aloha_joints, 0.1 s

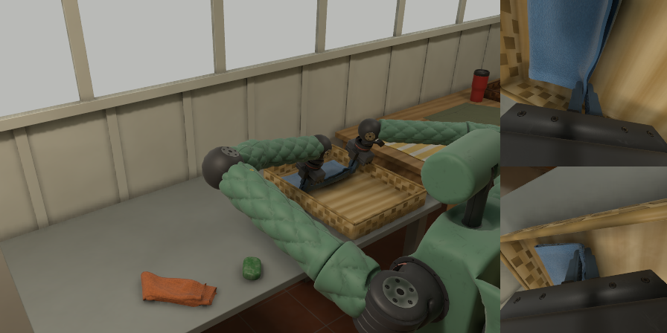R joints 102 68 -99 112 80 -76 -43, 771 -417 37, 34 0 -94, -94 2 -34, 7. L joints 109 12 -107 97 86 -73 -5, 778 -161 38, 34 0 -94, -94 2 -34, 7. Torso joints 442. Base. Camera -365 925 932, 72 -53 -46, -60 -80 -2
[1.896, 0.205, -1.861, 1.693, 1.507, -1.274, -0.084, 0.06, 1.783, 1.185, -1.731, 1.952, 1.402, -1.326, -0.759, 0.07, 0.442, 0.000, 0.000, 0.000]

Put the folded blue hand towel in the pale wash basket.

[1.897, 0.205, -1.861, 1.693, 1.508, -1.275, -0.084, 0.04, 1.784, 1.185, -1.731, 1.953, 1.401, -1.326, -0.758, 0.04, 0.442, 0.000, 0.000, 0.000]
